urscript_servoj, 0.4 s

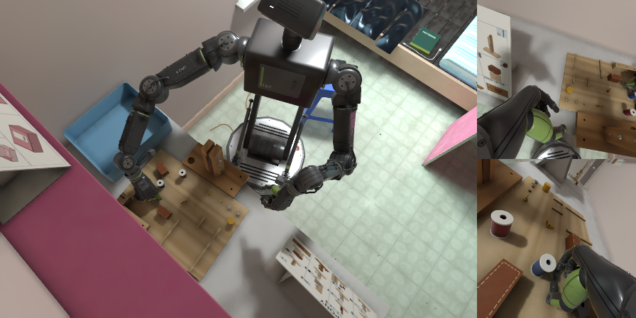R joints 69 49 -88 47 128 -55 -77, 571 -383 5, 0 0 -100, 55 83 0, 10, tips 17 26 107, 19 58 108, 7 44 68, -10 40 61, -21 40 55. L joints 42 20 -24 108 51 -102 72, 478 61 186, -26 -64 -72, -89 -13 43, 15, tips 15 -25 124, 15 -68 125, 7 -43 74, -10 -40 66, -21 -39 59. Torso joints 404. Base. Camera 772 49 1261, -34 -10 -93, -31 95 1
servoj([1.1991, 0.8545, -1.5359, 0.8156, 2.2327, -0.9650, -1.3480]) # right
rq_move(227) # right
set_thumb([0.017, 0.026, 0.107]) # right
set_index([0.019, 0.058, 0.108]) # right
set_middle([0.007, 0.044, 0.068]) # right
set_ring([-0.010, 0.040, 0.061]) # right
set_little([-0.021, 0.040, 0.055]) # right
servoj([0.7267, 0.3435, -0.4164, 1.8932, 0.8886, -1.7777, 1.2618]) # left
rq_move(215) # left
set_thumb([0.015, -0.025, 0.124]) # left
set_index([0.015, -0.068, 0.125]) # left
set_middle([0.007, -0.043, 0.074]) # left
set_ring([-0.010, -0.040, 0.066]) # left
set_little([-0.021, -0.039, 0.059]) # left
set_torso([0.404])
set_base([0.000, 0.000, 0.0000])

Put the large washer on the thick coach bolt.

servoj([1.2129, 0.8645, -1.5377, 0.8380, 2.2206, -0.9685, -1.3270]) # right
rq_move(255) # right
set_thumb([0.017, 0.028, 0.106]) # right
set_index([0.019, 0.054, 0.106]) # right
set_middle([0.007, 0.044, 0.064]) # right
set_ring([-0.010, 0.041, 0.058]) # right
set_little([-0.021, 0.041, 0.052]) # right
servoj([0.7263, 0.3439, -0.4158, 1.8951, 0.8891, -1.7785, 1.2625]) # left
rq_move(217) # left
set_index([0.015, -0.067, 0.125]) # left
set_little([-0.022, -0.039, 0.058]) # left
set_base([0.000, 0.000, 0.0002])
